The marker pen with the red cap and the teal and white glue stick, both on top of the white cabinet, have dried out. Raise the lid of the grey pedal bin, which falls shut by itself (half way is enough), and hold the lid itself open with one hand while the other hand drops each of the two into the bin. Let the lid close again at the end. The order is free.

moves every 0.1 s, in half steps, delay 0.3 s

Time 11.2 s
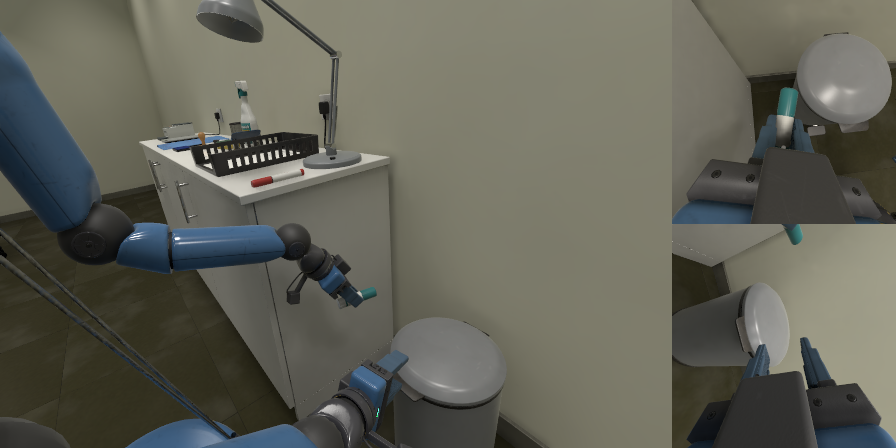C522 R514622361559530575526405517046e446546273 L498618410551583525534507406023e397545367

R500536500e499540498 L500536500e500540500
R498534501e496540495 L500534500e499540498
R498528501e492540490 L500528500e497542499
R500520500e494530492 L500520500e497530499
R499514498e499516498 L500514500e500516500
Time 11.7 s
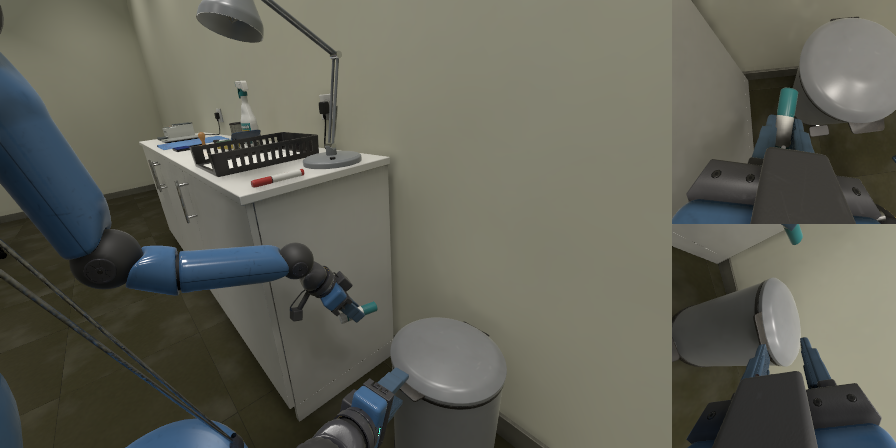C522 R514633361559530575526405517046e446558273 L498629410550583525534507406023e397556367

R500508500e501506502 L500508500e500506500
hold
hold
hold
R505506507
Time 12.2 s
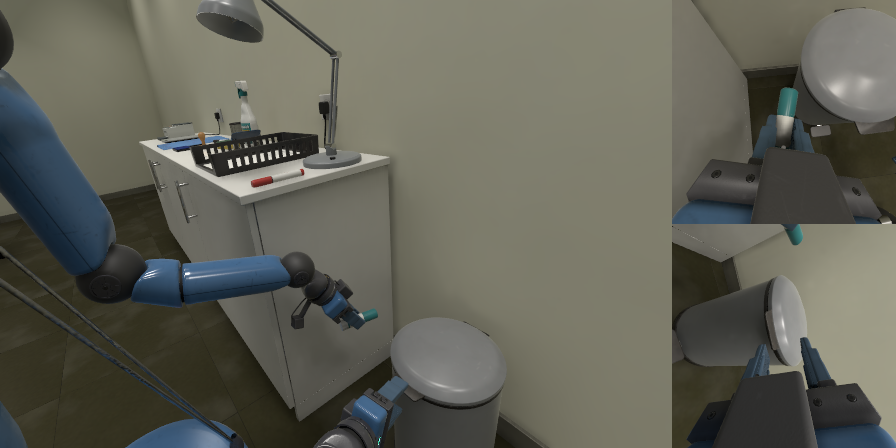C522 R514636361559530575526405517046e445562271 L498632410551583525534507406023e397561367

R510514513
R516524523
R522530532
R526524537
R527514534
R518494523
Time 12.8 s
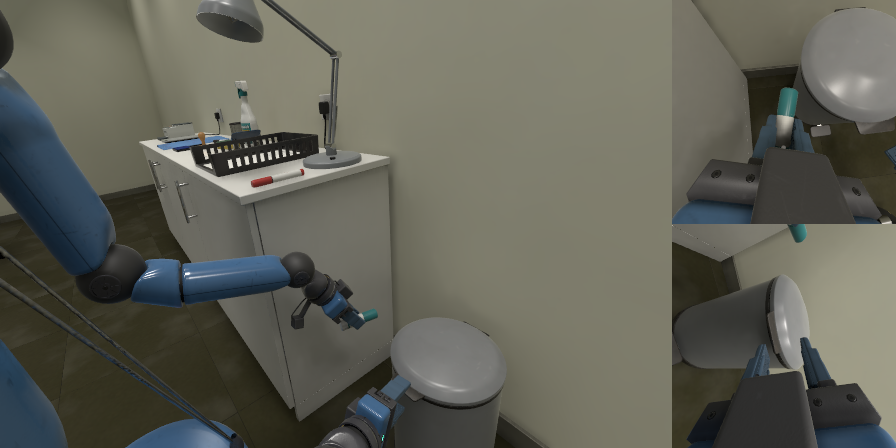C522 R517640365559529576526405517046e452562281 L498632410551583525534507406023e397561367

R511472511498500501460
R506450504498500501460
R509428507499500503460
R515416511494502507500
R521410515490504513500
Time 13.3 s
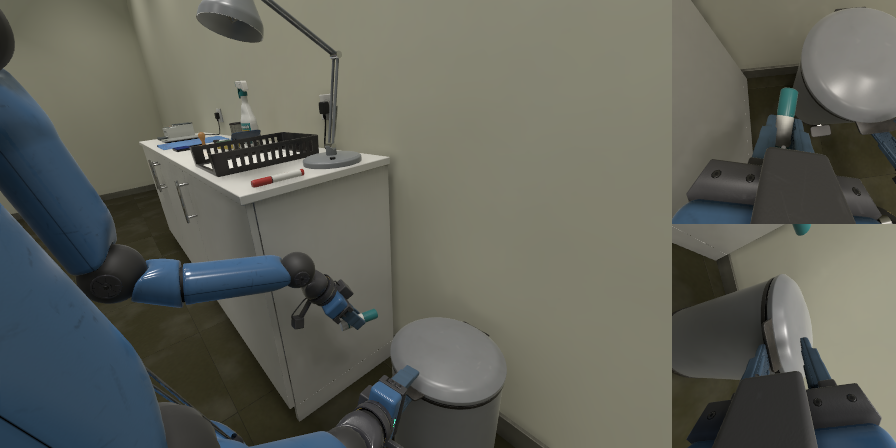C522 R522638371558530575526405518046e453562283 L498632410551583525534507406023e397561367

R526414520484504520467
R531422522480506524500
R534430525476506525500
R537436526477506527500
R543438530477508527500 L509500496
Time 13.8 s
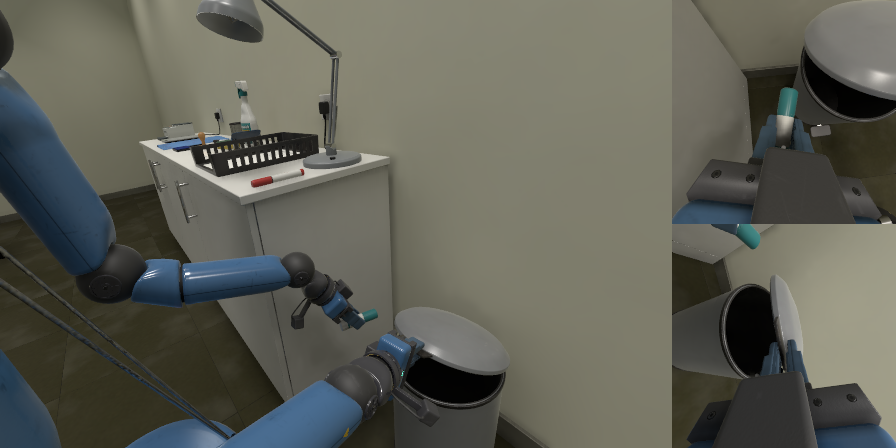C522 R527616375555545570538412527005e448562275 L498632410551583525534507406023e397561367

R545442531474508526500 L520504490499502498500
R549448534474508526500 L538508482498506494500
R551454533476506525500 L556512474499508492500
R548462532477506523500 L575514466499510492500
R541470526481506517500 L586514457496512491500
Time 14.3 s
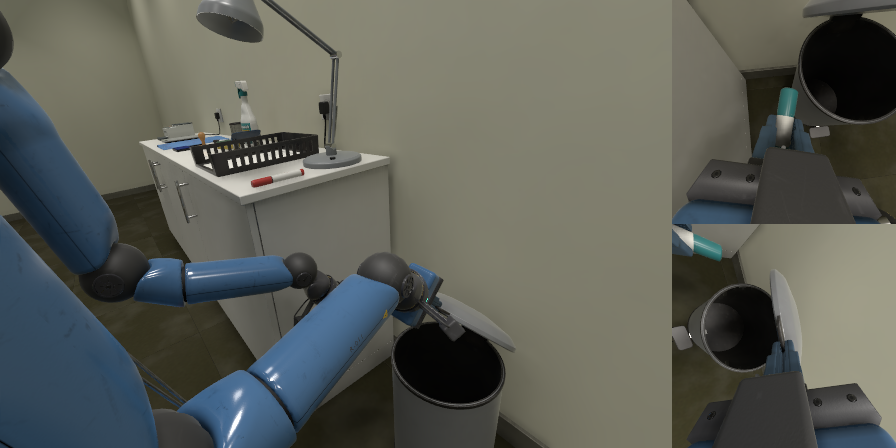C522 R538599383545572553559432543005e463559293 L501633409552582524533507406023e400560368

R529482516485506511500 L592512451496512491500
R519490509489506505500 L589510449498512490500
R510496502 L578502454498510490500
R504500498497504499500 L564498460497508493500
L546496470498506496500
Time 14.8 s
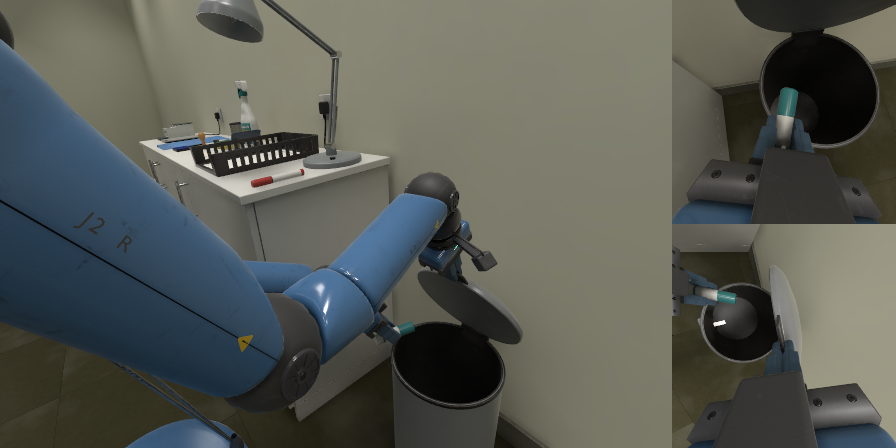C522 R548590390531587538571452551005e478549309 L523637398561578517524502403023e421554370

L526496480499504498500
L511496491
L504498498
hold
hold
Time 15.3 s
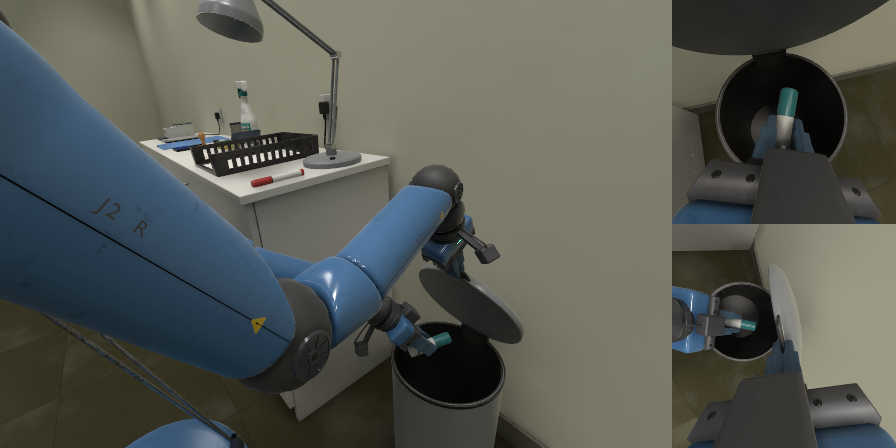C522 R549589390531588537572453552005e478549309 L536637389565575512518500402023e434546371

L498500501502502499529
hold
hold
L502498499
hold
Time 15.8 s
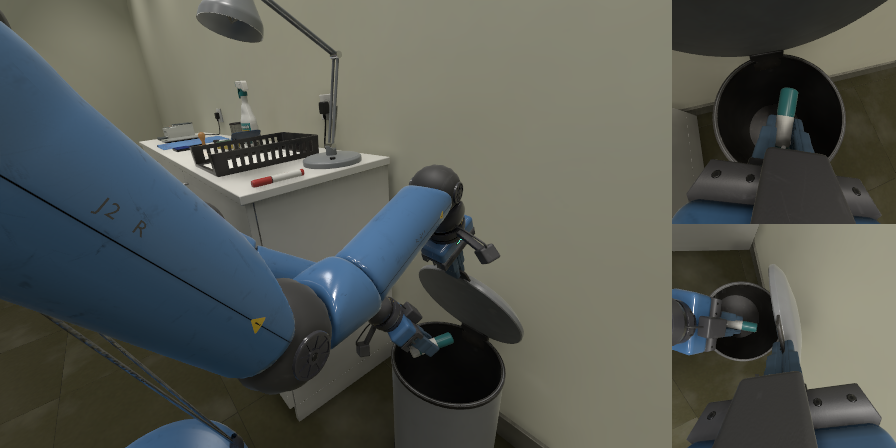C522 R549589390531588537572453552005e478549309 L536637389566575512517500401023e434546371

hold
hold
hold
L498490505
L494478511499498498500
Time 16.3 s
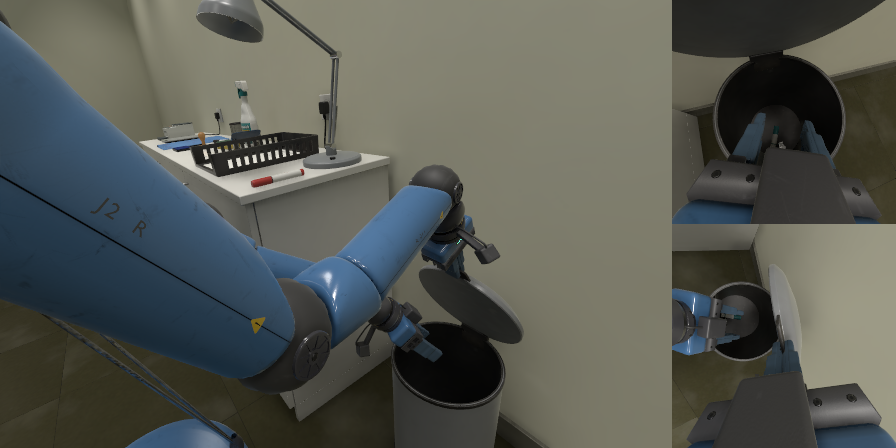C522 R549589390531588537572453552005e478549309 L537637389566575512517500402052e434546371

L485458521501496497500
L475440528501494497500
L464422533501492497500
L456412534502492499500
L450408532502492499500
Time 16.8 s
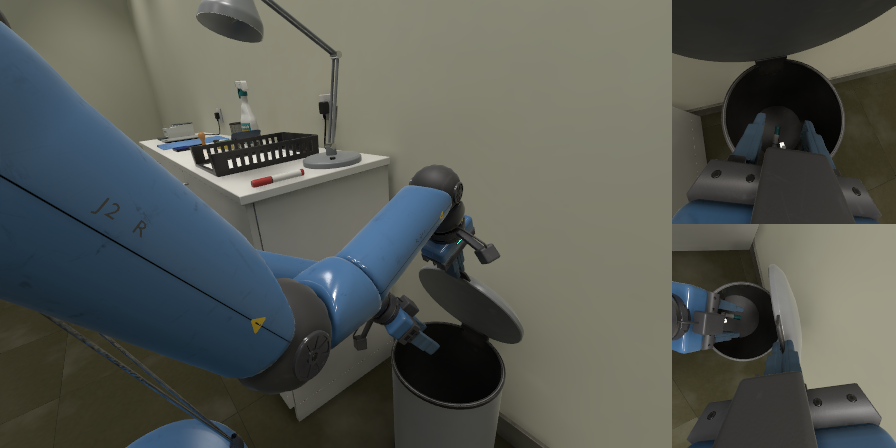C522 R549589390531588537572453552005e478549309 L534630393566574513519500402052e423553370

L450408530502492499500
L451408527502492499500
L453408526501492497500
L453406526501492497500
L454406526499492498500
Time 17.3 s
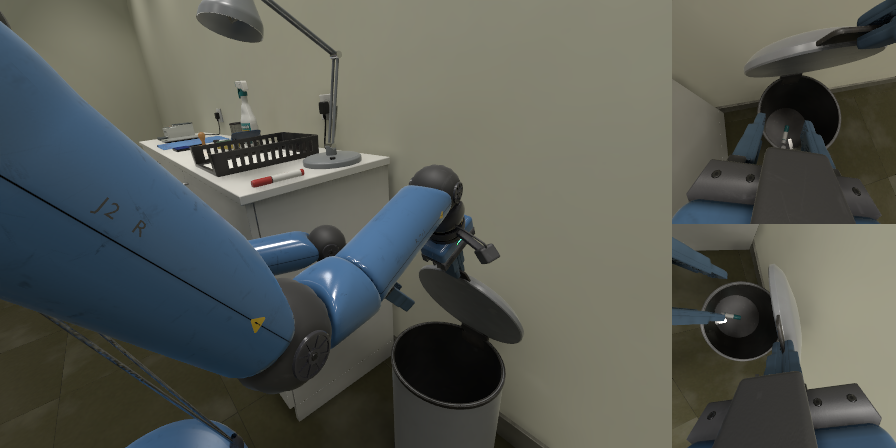C522 R549589390531588537572453551005e478549309 L521605401566573519527501404052e405559368

L454406526499492498500
L454406526501492497500
L453406526503492497500
L451408529502492495500
L450410530500492496500
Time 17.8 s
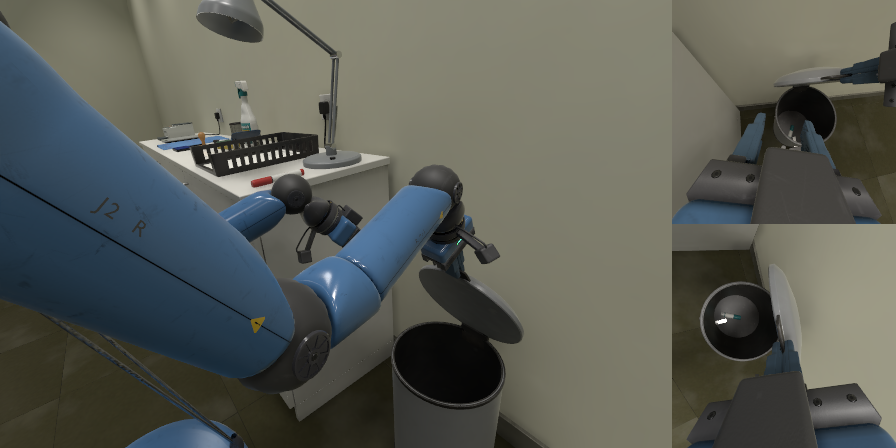C522 R549589390531588537572453551005e478549309 L508579408566571524534500406052e398561367

L446412531501492497500
L441414536503492497500
L437420537502490495500
L431428542501490497500
L424438547500488500500
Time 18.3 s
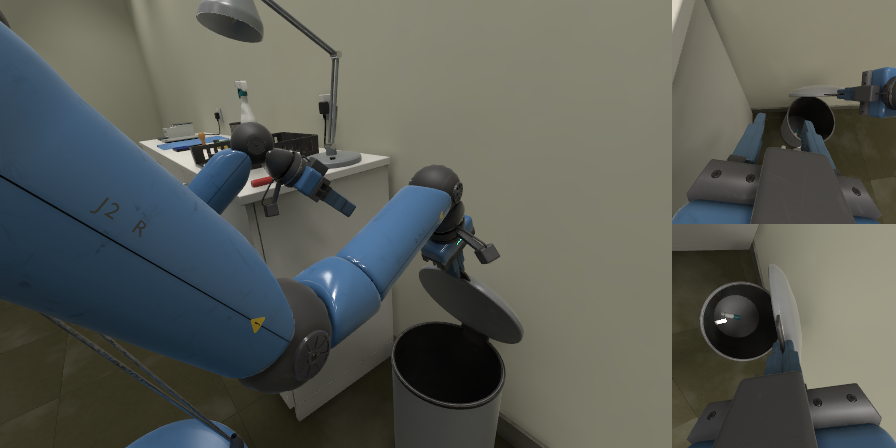C522 R549589390531588537572453551005e478549309 L493554416567568530540500409052e397561369

L418452554501486502500
L417466555499486503500
L422482552498486505500
L431494546496488506500
L451500533496490506500
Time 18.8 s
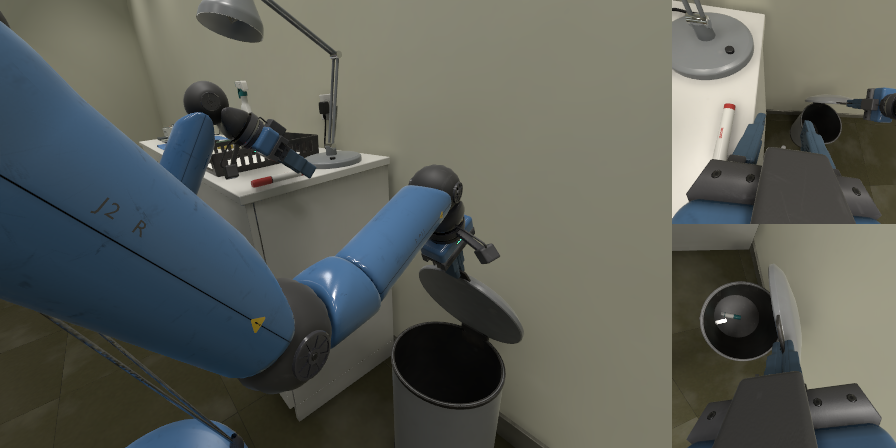C522 R549589390531588537572453551005e478549309 L472537428564567537550500413052e397560374

L472502521497494503500
L487502510
hold
L500500500501498502500
hold
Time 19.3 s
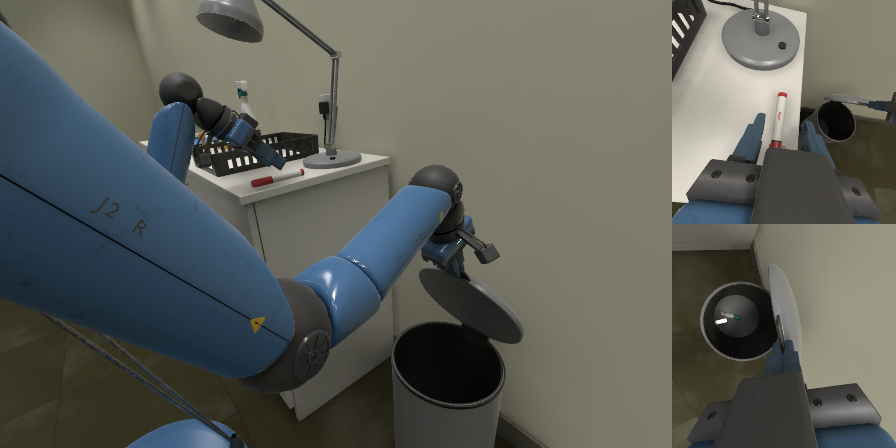C522 R549589390531588537572453551005e478549309 L458536438559570540557499418052e396560377

L502500499500500500500
hold
L497506497499500503500
L494514496498500505500
L493526494494500507500
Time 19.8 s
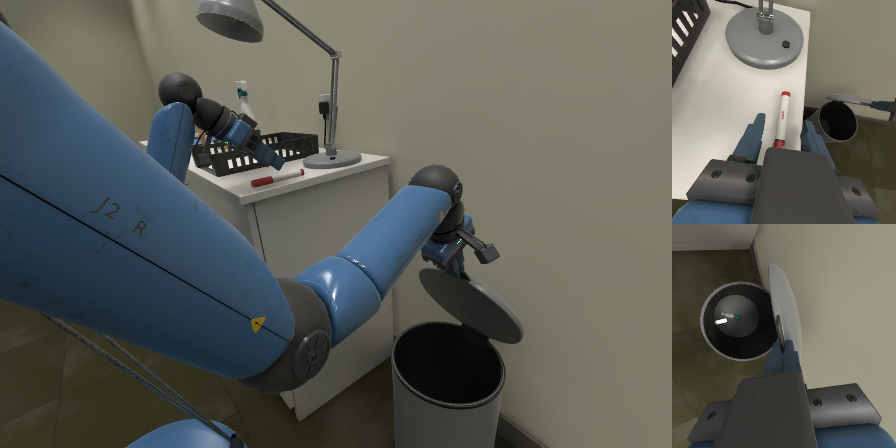C522 R549589390531588537572453551005e478549309 L458536438558571541558500418052e396560377

L491534493491500510500
L491528493493500509500
L493518494496500506500
L497510497
hold
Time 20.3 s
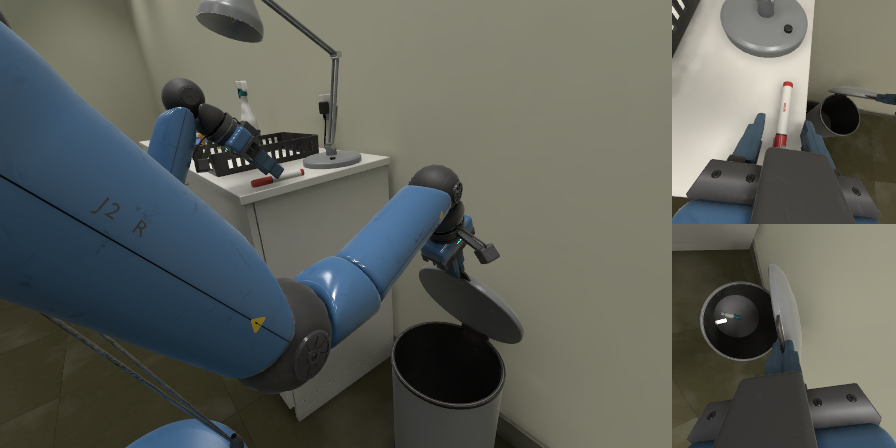C522 R549589390531588537572453551005e478549309 L456542436553576537558500418052e394560375

hold
L500498500500500500460
L500498500500500500460
L500498500500500500460
hold
L500500500500500500463
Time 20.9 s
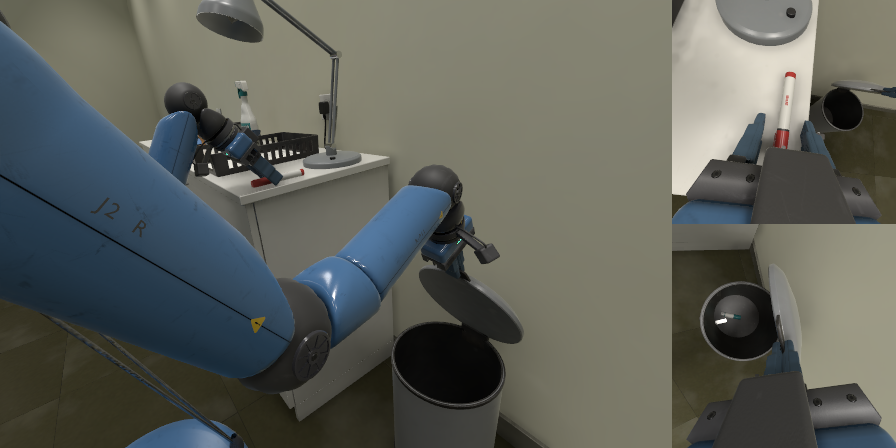C522 R549589390531588537572453551005e478549309 L455544436552577536558500418052e394561375

hold
L502498499
L505488502503500497500
L511478506506500493500
L512472508507500491500
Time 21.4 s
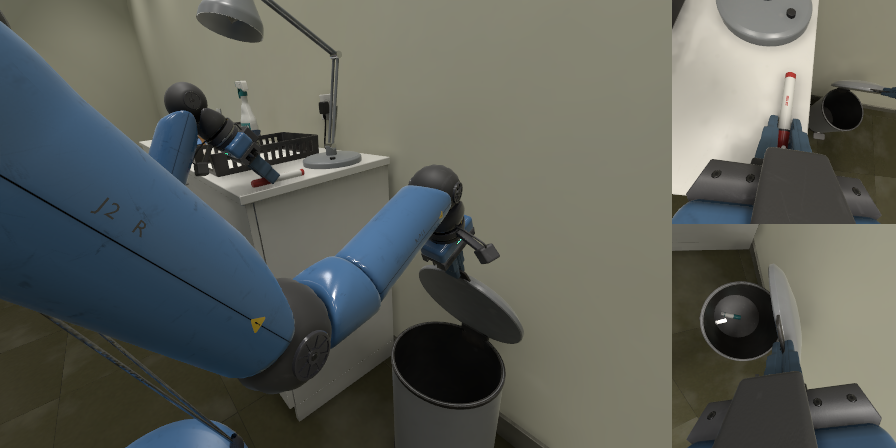C522 R549589390531588537572453551005e478549309 L455544436552577536558500418019e394561375

L512474508507500491500
L507484506
L503494501
hold
hold
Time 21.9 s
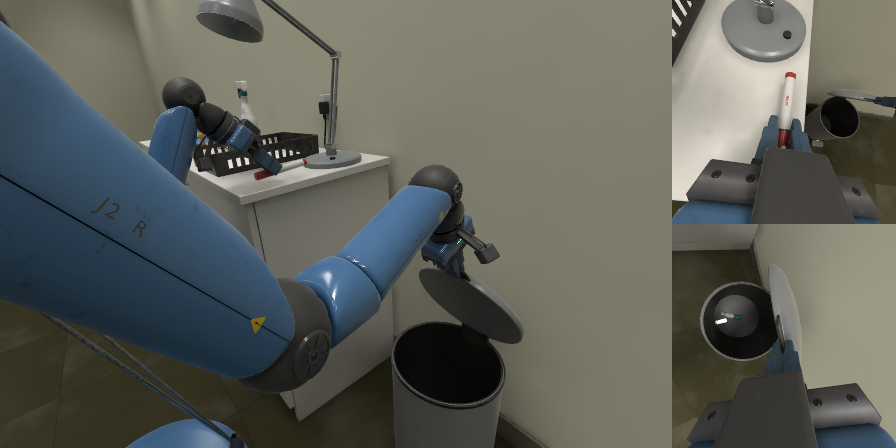C522 R549589390531588537572453551005e478549309 L458538438557572540558500418019e396560377

L508496494
L522492486501504497500
L540490472500508496500
L559492460500510496500
L573508452498510496500
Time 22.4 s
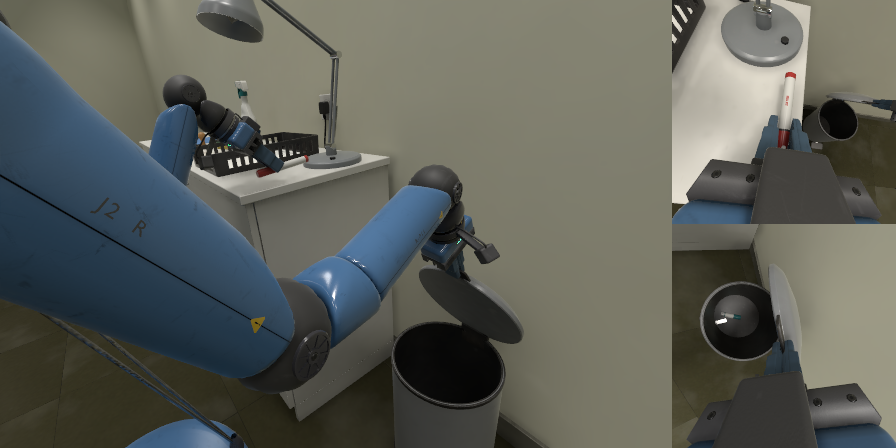C522 R549589390531588537572453551005e478549309 L460537437558571540557500418019e397560377

L580530447496510500500
L576552449494510502500
L569566452494510502500
L560578457495508504500
L556584463496508506500
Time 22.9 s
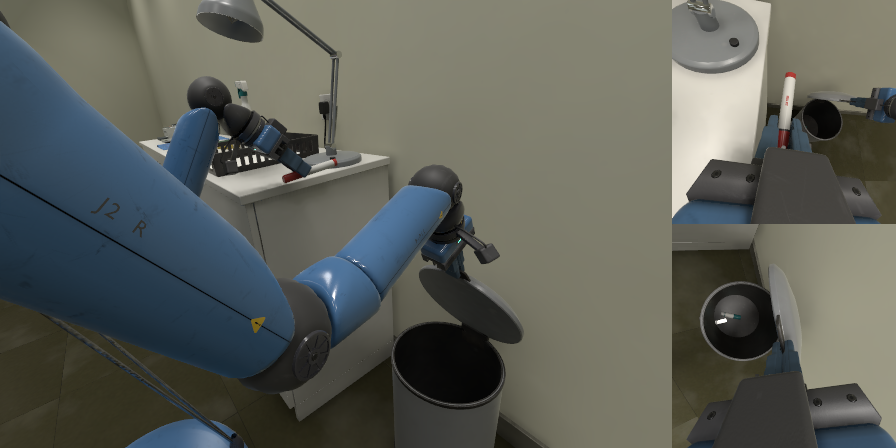C522 R549589390531588537572453551005e478549309 L480543424562572532549497413019e400560373

L551588466496508506500
L547592467496508506500
L546592470498508505500
L544592471500508504500
L544592471501510502500
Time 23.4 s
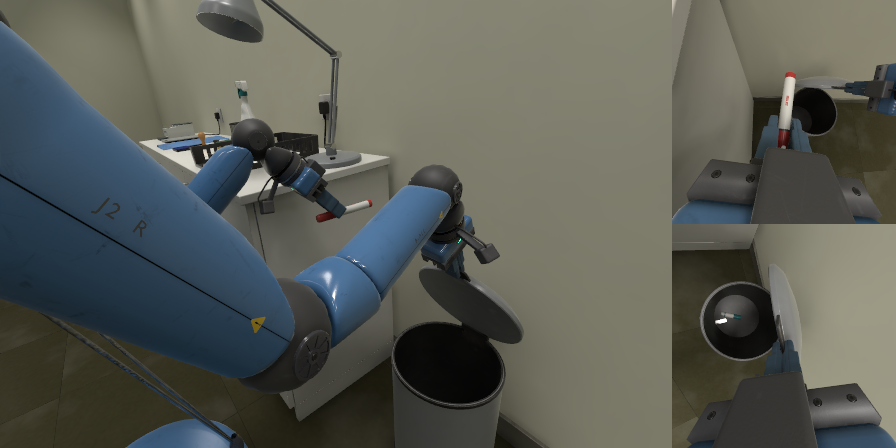C522 R549589390531588537572453551005e478549309 L495566413560576525542496409019e398561368

L545592473501510502500
L547592474500510500500
L549592473500510500500
L554588473502510499500
L556586474501510497500
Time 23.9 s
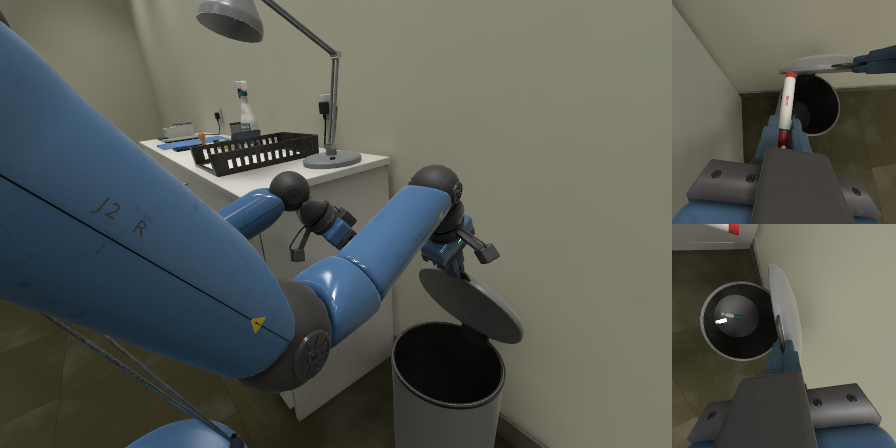C522 R549590390531588537572453551005e478549309 L508592406560578520534498406019e399561367

L558584473500510496500
L561582474500508496500
L565580473502508495500
L565576473503510497500
L556566472503508497500
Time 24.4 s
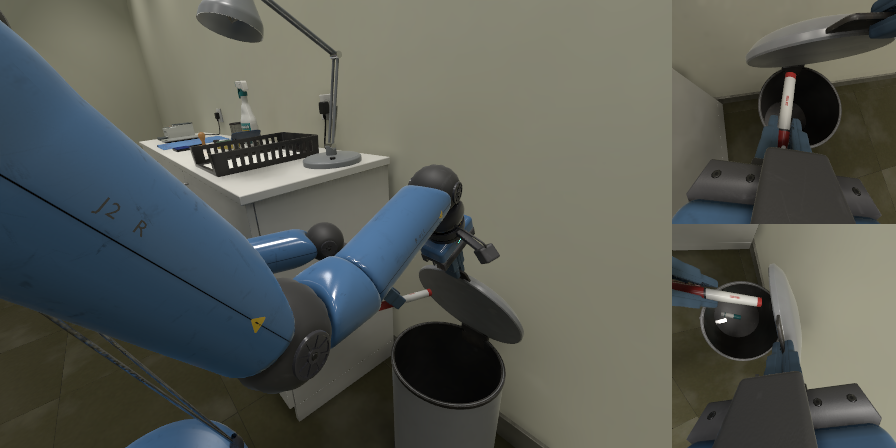C522 R549590390531588537572453551005e478549309 L525616398563576515526498403019e411558369

L543556473503506497500
L528542479501506497500
L516524487500504500533
L506510493
hold
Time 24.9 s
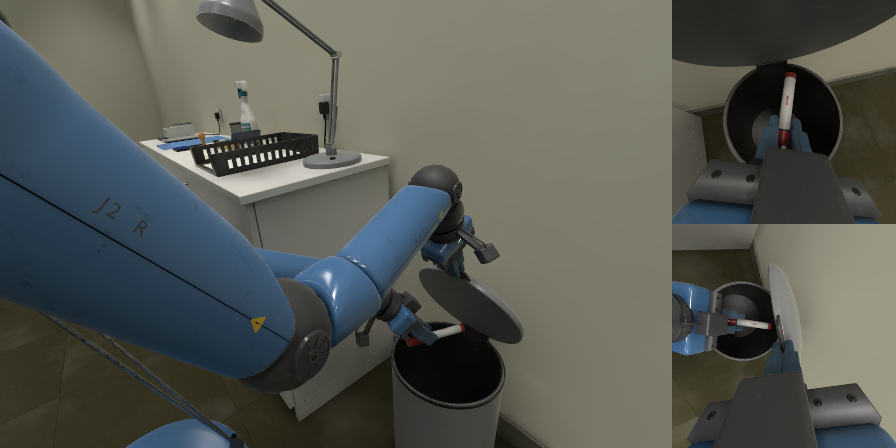C522 R549590390531588537572453551005e478549309 L538633390566574512518500402019e433547371

hold
hold
hold
hold
hold
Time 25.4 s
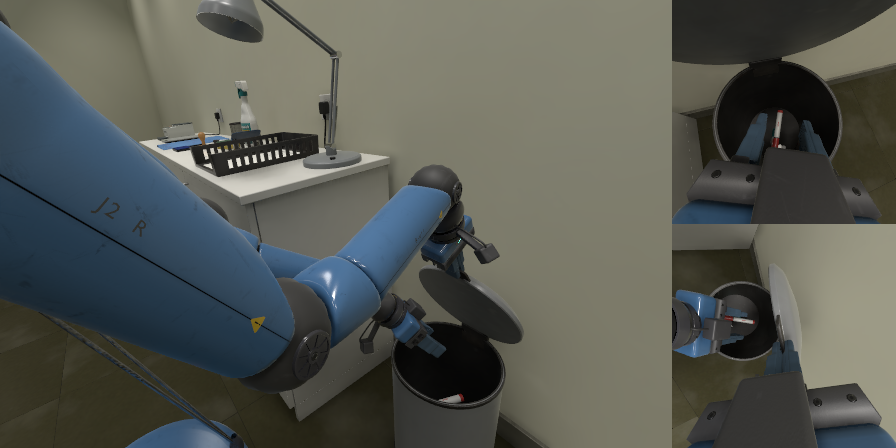C522 R549590390531588537572453551005e478549309 L539635389566574512518500402052e436545371

R498504494501502497500 L492502506
R491510489504502494500 L479504513501498502500
R480518483511500489500 L459506526502494504500
R468528476516498487500 L441504536500492506500
R459538469521496483500 L423502543502490510500
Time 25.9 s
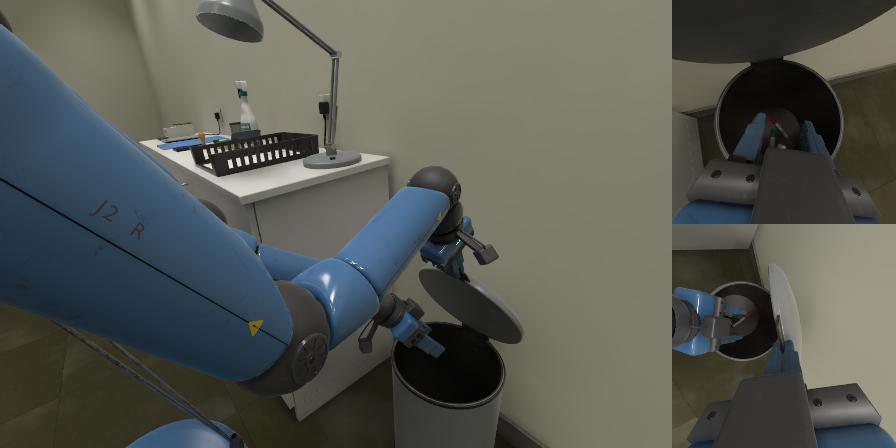C522 R548590390533586538571451551005e476551308 L537635391566575512518500402052e433547371

R456546467525496481500 L412498548504490509500
R454552467526494478500 L404496549504488509500
R455556469526494478540 L406490544503488512500
R457560470526492478540 L416488537502490510500
R461564473526492478540 L429490532503490507500
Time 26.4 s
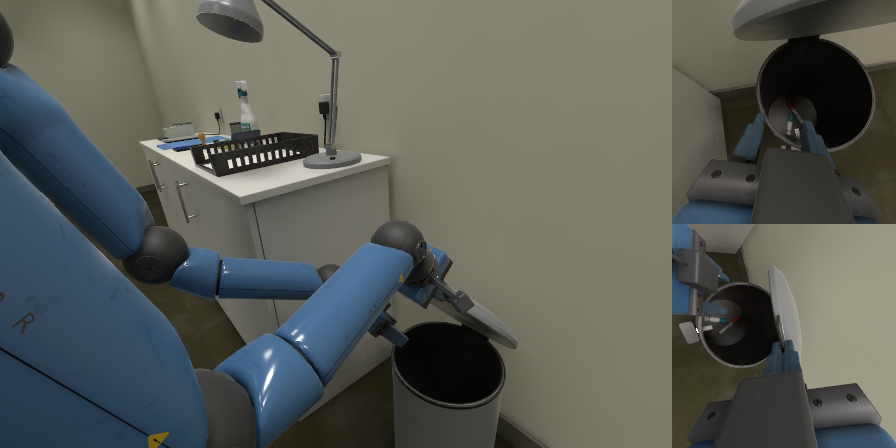C522 R537600382547570554558430542005e459560288 L515635403558579519527504404052e410558370

R464566476525492477540 L451494523502492506500
R465566478525492477528 L472496512502496504500
R467574479521494478500 L487498505
R473582481517496480500 L496498502501500502500
R478582488512496486500
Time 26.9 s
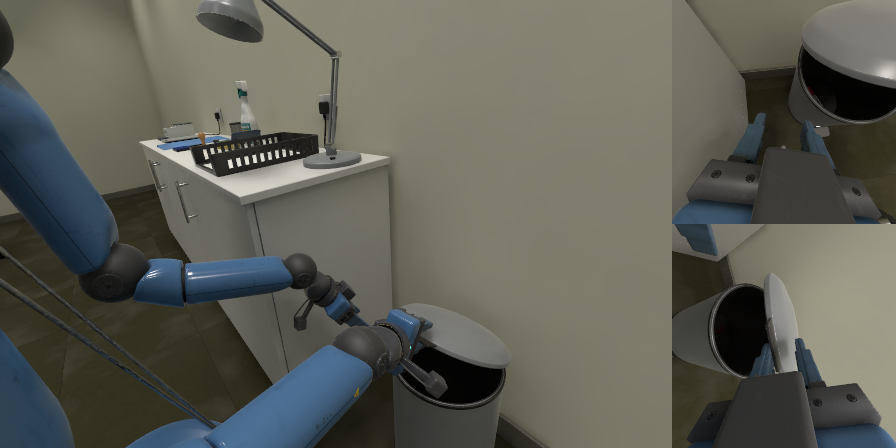C522 R527617375556544571537411526045e448562275 L498632410551582525534507406052e397561367

R484578494508498492500 L502500499
R491566495
R493550494
R488528486
R479508476
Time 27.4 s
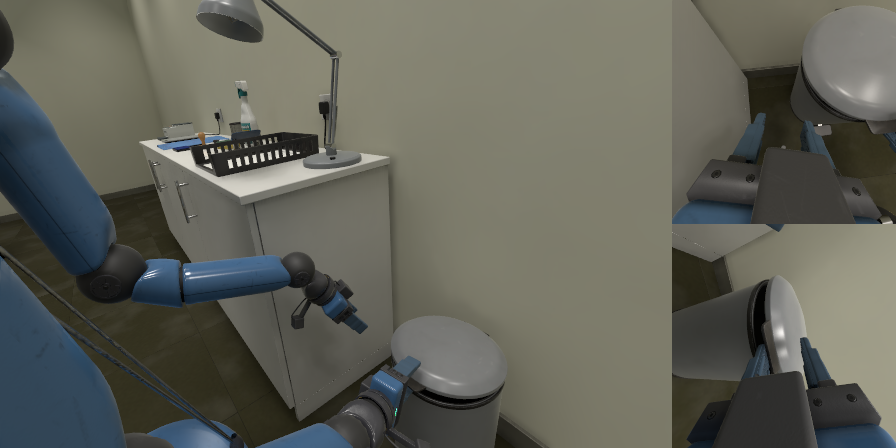C522 R522638371559529576525405517046e455561285 L498632410550583525534508406052e397561367

R469494461500498500500
R465484452
R461482449
R463480453
R471484462
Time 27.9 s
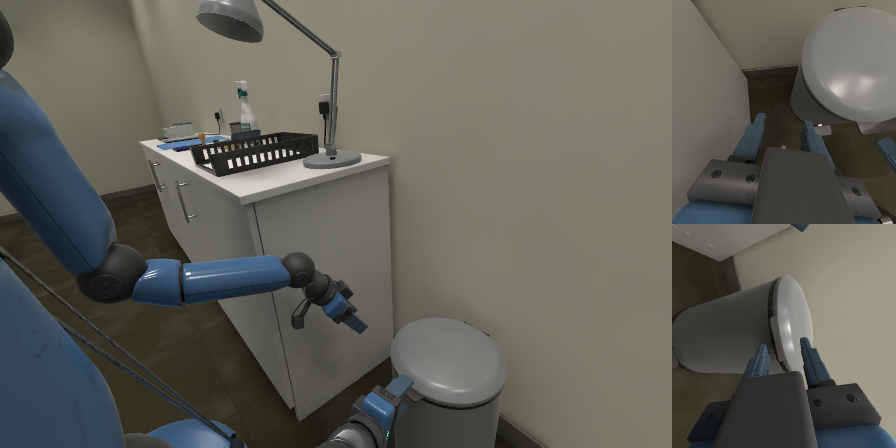C522 R515640363558529576525405518046e450562278 L498632410550583525534508406052e397561367

R484490477
R492494490
hold
R500500500
hold
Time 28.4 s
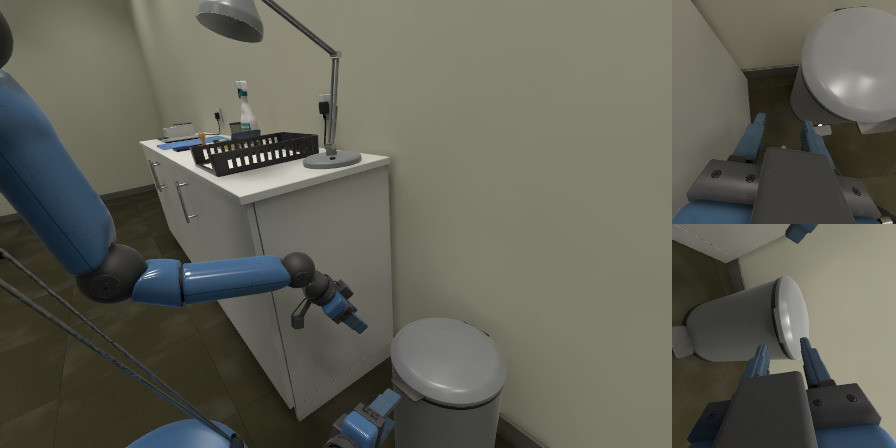C522 R509637355558529576525405518046e441562266 L498632410550583525534508406052e397561367

hold
hold
hold
hold
hold
